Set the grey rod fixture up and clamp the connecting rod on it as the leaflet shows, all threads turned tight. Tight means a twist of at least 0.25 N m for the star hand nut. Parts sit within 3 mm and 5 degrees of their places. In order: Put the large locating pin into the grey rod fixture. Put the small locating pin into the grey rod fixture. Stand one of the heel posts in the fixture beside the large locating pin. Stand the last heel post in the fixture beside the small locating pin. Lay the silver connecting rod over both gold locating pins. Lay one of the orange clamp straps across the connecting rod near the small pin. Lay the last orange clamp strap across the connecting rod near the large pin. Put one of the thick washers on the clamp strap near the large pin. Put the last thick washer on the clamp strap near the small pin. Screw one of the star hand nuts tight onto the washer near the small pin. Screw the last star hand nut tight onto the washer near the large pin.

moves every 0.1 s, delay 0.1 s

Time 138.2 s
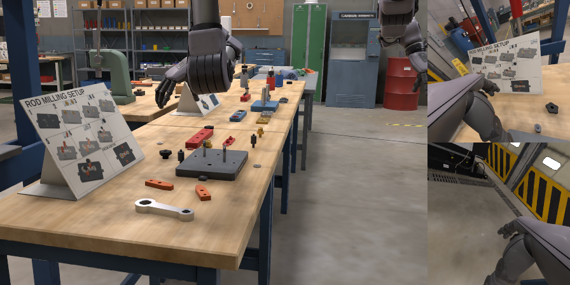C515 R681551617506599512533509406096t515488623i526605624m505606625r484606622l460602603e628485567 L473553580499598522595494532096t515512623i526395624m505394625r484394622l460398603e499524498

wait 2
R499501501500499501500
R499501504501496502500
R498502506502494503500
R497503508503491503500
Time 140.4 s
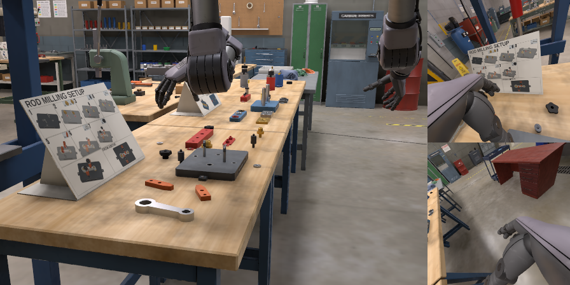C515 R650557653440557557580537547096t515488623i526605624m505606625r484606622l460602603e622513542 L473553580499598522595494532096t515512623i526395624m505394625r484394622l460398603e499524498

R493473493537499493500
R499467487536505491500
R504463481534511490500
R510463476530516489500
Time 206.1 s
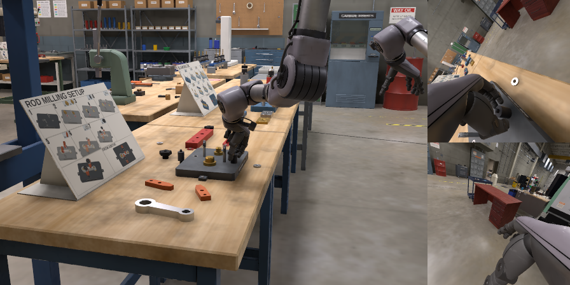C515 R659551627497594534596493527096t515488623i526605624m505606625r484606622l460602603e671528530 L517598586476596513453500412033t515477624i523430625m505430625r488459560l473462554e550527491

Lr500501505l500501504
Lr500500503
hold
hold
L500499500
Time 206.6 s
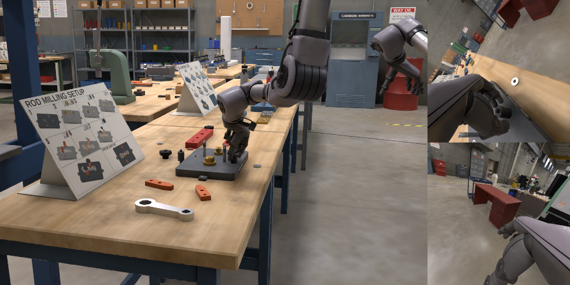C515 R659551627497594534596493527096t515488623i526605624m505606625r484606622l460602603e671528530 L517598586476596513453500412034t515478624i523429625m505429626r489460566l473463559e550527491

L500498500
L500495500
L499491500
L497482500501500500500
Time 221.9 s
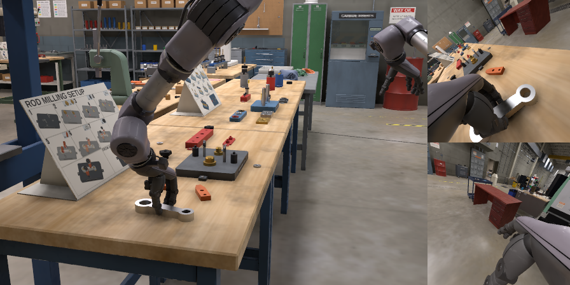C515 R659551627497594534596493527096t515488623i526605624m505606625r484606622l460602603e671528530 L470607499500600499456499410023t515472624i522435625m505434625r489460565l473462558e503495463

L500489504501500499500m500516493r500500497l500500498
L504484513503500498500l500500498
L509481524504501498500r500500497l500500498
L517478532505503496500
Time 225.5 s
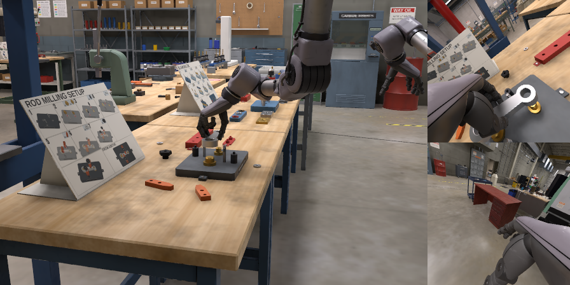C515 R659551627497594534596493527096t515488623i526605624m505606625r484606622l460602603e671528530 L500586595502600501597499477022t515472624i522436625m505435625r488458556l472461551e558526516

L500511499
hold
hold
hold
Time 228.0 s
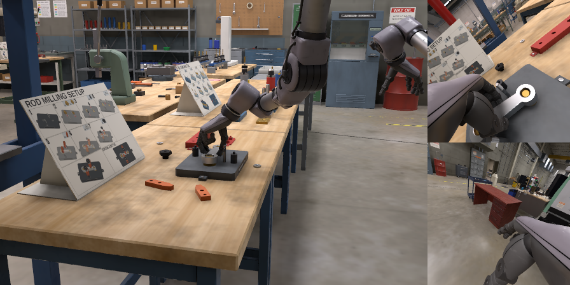C515 R659551627497594534596493527096t515488623i526605624m505606625r484606622l460602603e671528530 L500598595501600500597499476026t515474624i522434625m505433625r488457555l472460551e557526518

Lt500500499i500499500m500499500
Lt500504500i500496500m500496500
Lt500506500i501493500m500493500r500502504l500502504
Li500495500m500495500r500503506l500501504
Lt500502500m500499500r500502508l500501504
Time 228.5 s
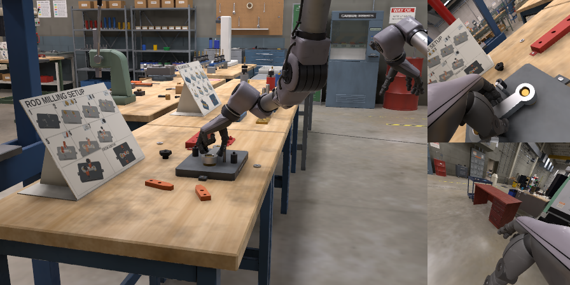C515 R659551627497594534596493527096t515488623i526605624m505606625r484606622l460602603e671528530 L500599594501600500597499476033t515477624i523430625m505429625r488457556l472460552e557526518

Lm500501500l500501504
L500499500r500500504l500501504
Lr500500503l500501503
hold
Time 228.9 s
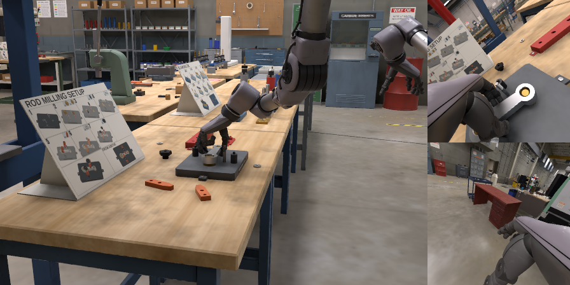C515 R659551627497594534596493527096t515488623i526605624m505606625r484606622l460602603e671528530 L500599595501600500597499476037t515479624i523427626m505428625r489460564l473462558e557526518

L500497500
L500492500
L500485500
L500474500
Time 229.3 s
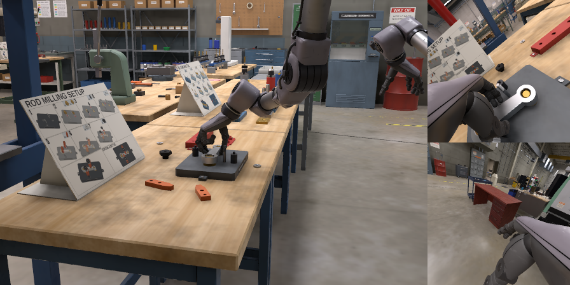C515 R659551627497594534596493527096t515488623i526605624m505606625r484606622l460602603e671528530 L500597595501600500597499476037t515479624i523427626m505428625r489460566l473462559e557526517

L497470496502505502500t500503501i500497500m500496500
L492474489507513506500
L487482480509521510500m500497500
L485491476508525511500t500501500
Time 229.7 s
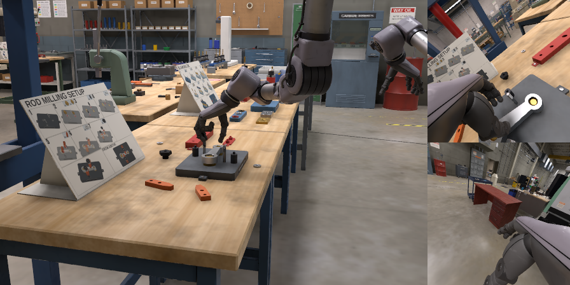C515 R659551627497594534596493527096t515488623i526605624m505606625r484606622l460602603e672528530 L498585593497600505594504467042t515481625i523425626m505425625r489460566l473462559e558527509

L483497476506527511500
L482501476503529510500
L481503476499529509500
L480504475497529508500
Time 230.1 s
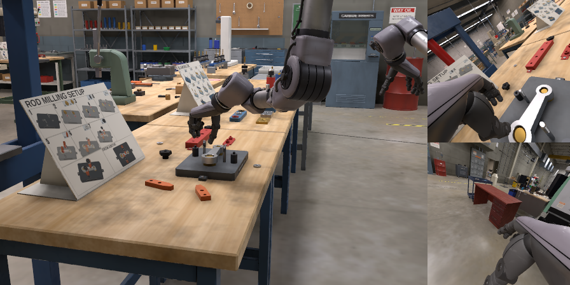C515 R659551627497594534596494527096t515488623i526605624m505606625r484606622l460602603e672528530 L492583584486598515576520439043t515482625i523425626m505424625r489460566l473462559e550526487

L480505476495529508500
L480506475494528508500
L480507476494527507500
L480508476494527507500
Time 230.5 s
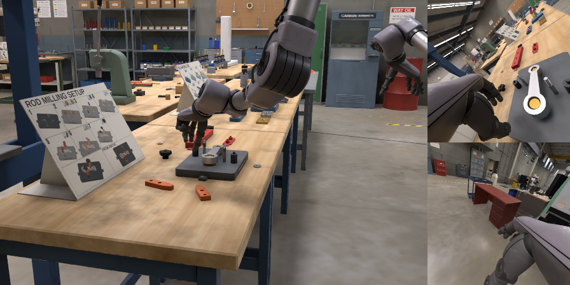C515 R659551627497594534596494527096t515488623i526605624m505606625r484606622l460602603e672528530 L484585573481597516539523411043t515482625i523425626m505424625r489460566l473462559e535520473

L481509476494526506500
L481510475493526506500
L480511476492526505500
L481512477492525504500
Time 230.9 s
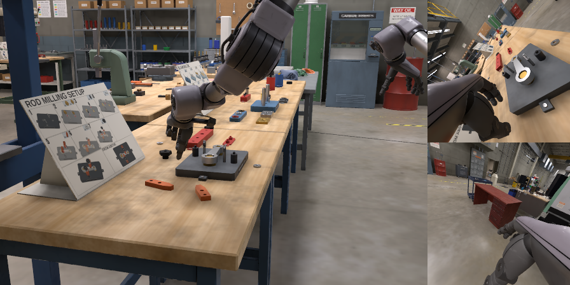C515 R659551627497594534596493527096t515488623i526605624m505606625r484606622l460602603e672528530 L475588562477596516499516401043t515482625i523425626m505424625r489460566l473462559e519510467

L481513477492524503500
L482514478493521502500
L484514481495517501500
L488513485497512500500
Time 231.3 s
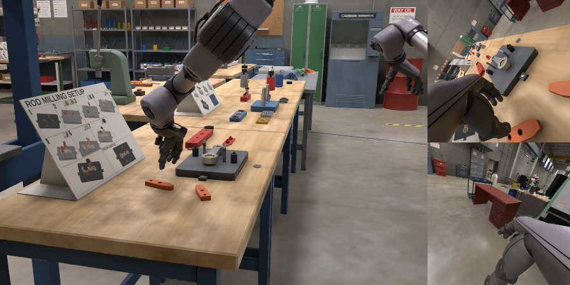C515 R659551627497594534596493527096t515488623i526605624m505606625r484606622l460602603e671528530 L466595550476596513459503409043t515482625i523425626m505424625r489460566l473462559e507503471

L492511490498507500500
L496509494499504500500
L498505497
L499502498
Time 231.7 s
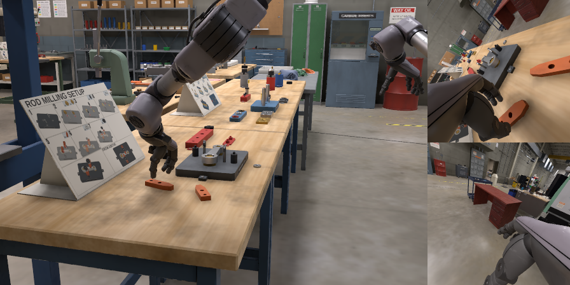C515 R659551627497594534596493527096t515488623i526605624m505606625r484606622l460602603e671528530 L462599546477596514448500415043t515482625i523425626m505424625r489460566l473462559e505503476

hold
hold
hold
hold
L500504500
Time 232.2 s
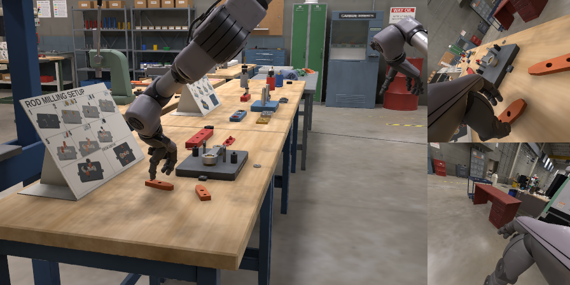C515 R659551627497594534596493527096t515488623i526605624m505606625r484606622l460602603e671528530 L462600545477596514448500415043t515482625i523425626m505424625r489460566l473462559e505503476

L500508500499500499500
L500510501
L500511501500499500500
L500511500
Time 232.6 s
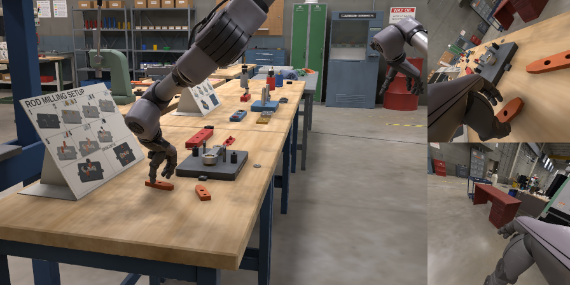C515 R659551627497594534596493527096t515488623i526605624m505606625r484606622l460602603e671528530 L462603545478597513448500415043t515482625i523425626m505424625r489460566l473462559e506505480

L500510500
L500508500
L501505500
hold
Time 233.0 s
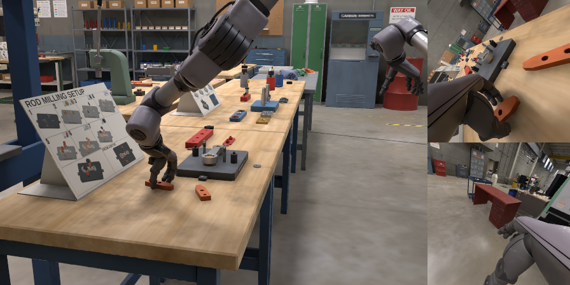C515 R659551627497594534596493527096t515488623i526605624m505606625r484606622l460602603e671528530 L462607545478597513448500415043t515482625i523425625m505424625r489460566l473462559e507507484

Li500499500
hold
Li500498500
Lt500498500i500501500m500502500
L500502499t500494500i500504500m500505500
hold
Lt500495500m500505500
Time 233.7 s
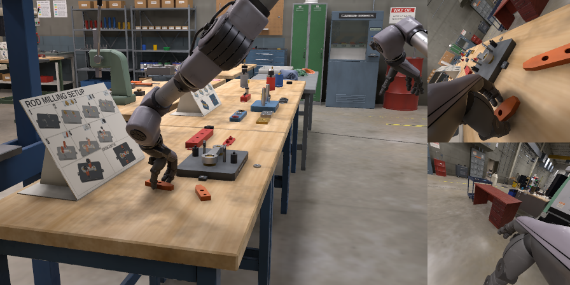C515 R659551627497594534596493527096t515488623i526605624m505606625r484606622l460602603e671528530 L462607546479597514448501415038t515479625i523426625m505427625r489460566l473462559e507507484

Lt500495500i500504500m500505500
Lt500495500m500505500
Lt500500499m500505500
Li500505500m500505500
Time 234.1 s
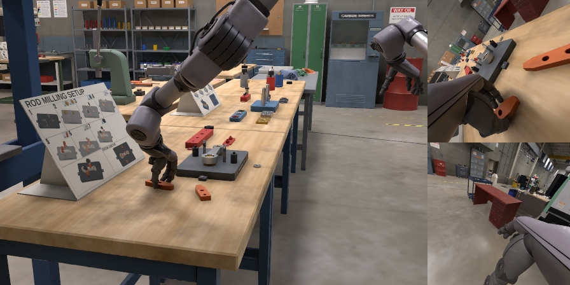C515 R659551627497594534596493527096t515488623i526605624m505606625r484606622l460602603e671528530 L463607546479597514448501415030t515475625i523427625m505433625r489460566l473462559e507507484

Lt500502500m500501500
Li500505500
Li499506500
hold
Li499507500
Li499507500
Li499508499
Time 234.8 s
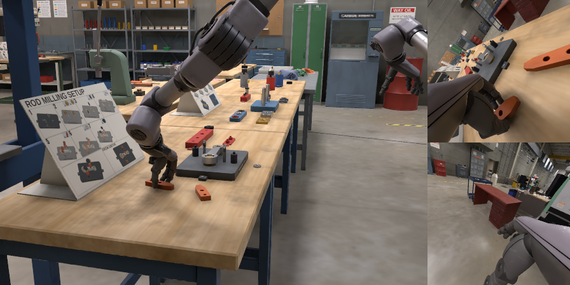C515 R659551627497594534596493527096t515488623i526605624m505606625r484606622l460602603e671528530 L463607546479597514448501415029t515477625i522432626m505434626r489460566l473462559e507507484

Li499509499
Li499509499
Lt500491498i499506498m500504498
Lt502478494i499512496m500510496r500500497l500500498
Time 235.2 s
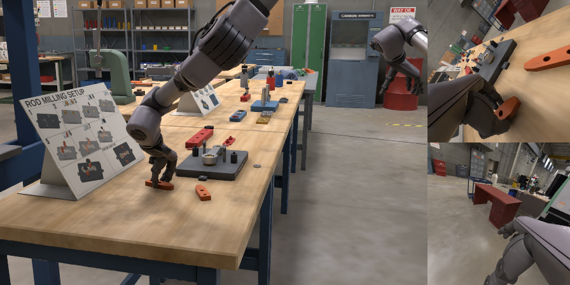C515 R659551627497594534596493527096t515488623i526605624m505606625r484606622l460602603e671528530 L463607546479597514448501415027t515477625i522437627m505434625r489460566l473462559e507507484

Lt503466488i499517493m500515494
L499502497t504465486i498520492m500515493r500500497l500500497
L499497497i498521492m500516493r500500497
L499490497l500500498
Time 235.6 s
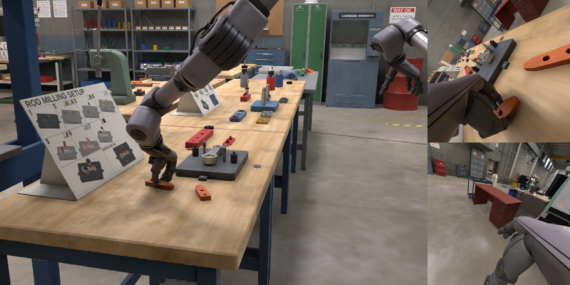C515 R659551627497594534596493527096t515488623i526605624m505606625r484606622l460602603e671528530 L462607546479597514448501414022t515474624i522437626m505437624r489460563l473462556e507507484

L500479502500500501500t504469489i498519493m500514494r500500497l500500498
L503470508500499502500t503472491i499517494m500513495r500500497l500500498
L510464516502497504500t503474491i499516494m500512495l500499498
L517462525504496505500t504471489i499518493m500514494r500499497l500499498
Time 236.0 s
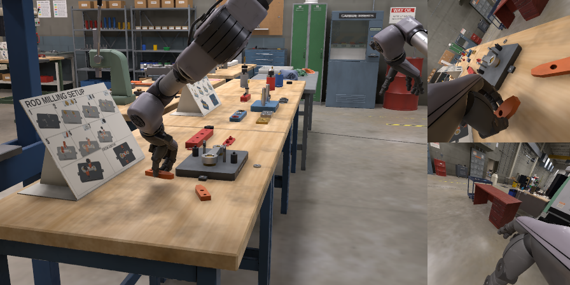C515 R659551627497594534596494527096t515488623i526605624m505606625r484606622l460602603e671528530 L463597547476596513449499414022t515474624i522437626m505437625r489459559l473462554e506503476

L521468533506495503500t504467487i498520492m500515493l500499498
L522475539508494500500t504466486m500516493l500499498
L524481542508494497500r500499499
L525486544507494496500l500499499
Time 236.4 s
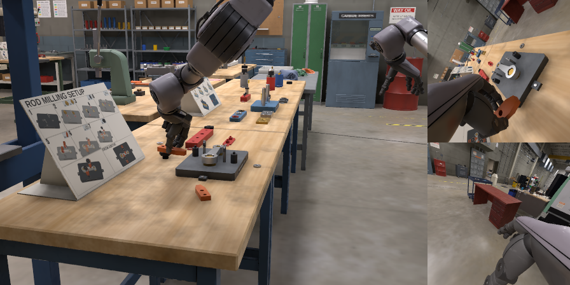C515 R659551627497594534596493527096t515488623i526605624m505606625r484606622l460602603e671528530 L472584563472594519457505410022t515474624i522437626m505437625r488458557l472461551e508503469

L525491544506494496500
L525495544505494496500
L525499545501493496500
L525501545497493497500
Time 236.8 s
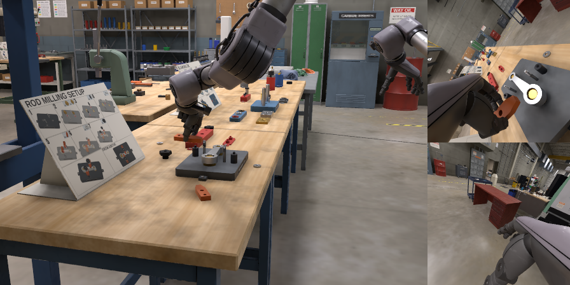C515 R659551627497594534596493527096t515488623i526605624m505606625r484606622l460602603e671528530 L481581580475594524464514408022t514474624i522437626m505437625r488458556l472460551e518514479

L522504540493493499500
L518506533490494500500
L513506525491496501500
L509506518494498501500
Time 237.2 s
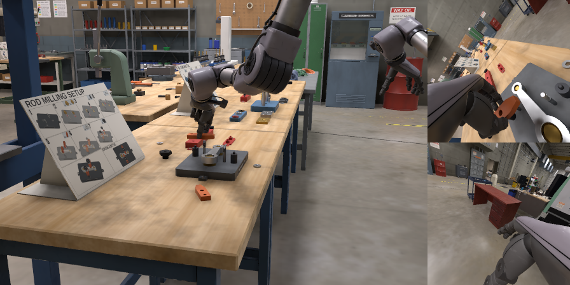C515 R659551627497594534596493527096t515488623i526605624m505606625r484606622l460602603e671528530 L491583599476597511475505403022t514473624i522437626m505437625r488458556l472460551e532523499

L506506510496499501500
L504504506498499501500
hold
L500500500
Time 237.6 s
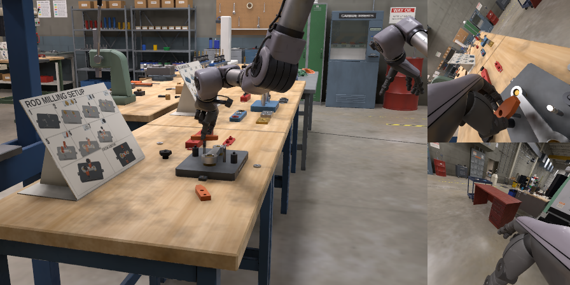C515 R659551627497594534596493527096t515488623i526605624m505606625r484606622l460602603e671528530 L493586603475597505477500403022t514473624i522437626m505437625r488458556l472460551e537524509

hold
hold
Lt505466486m500516492r500499499
hold
hold
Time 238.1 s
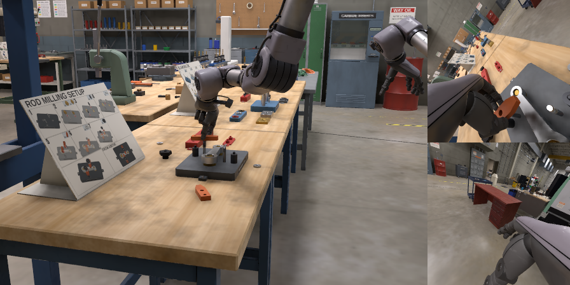C515 R659551627497594534596493527096t515488623i526605624m505606625r484606622l460602603e671528530 L493586603475597506477500403022t515473624i522437626m505437625r488457556l472460551e537524509

L500502501501501501500
L500505502502502501500
L500508501
L500509500
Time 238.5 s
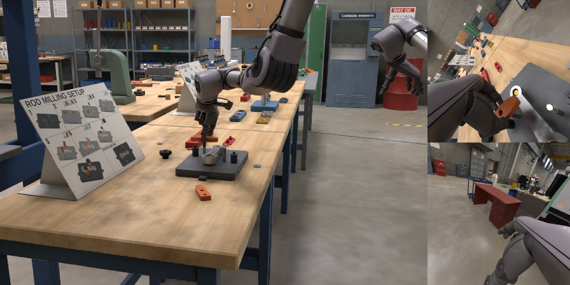C515 R659551627497594534596493527096t515488623i526605624m505606625r484606622l460602603e671528530 L493587604474596508475501403022t515474624i522437626m505437624r488457555l472460551e537524509

L500510500
L500510500
L500509499
L500507499
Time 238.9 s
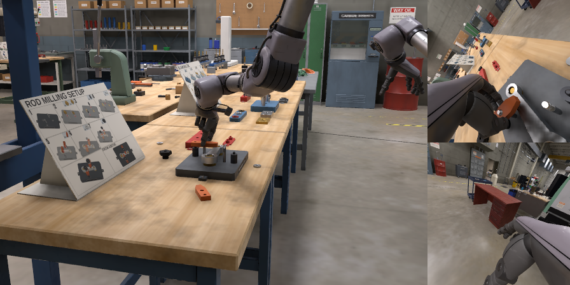C515 R659551627497594534596493527096t515488623i526605624m505606625r484606622l460602603e671528530 L493592604474596508475501403022t515474624i522437626m505437624r488457555l472460551e537524510

hold
hold
hold
L500501500t502482495i499511497m500508497
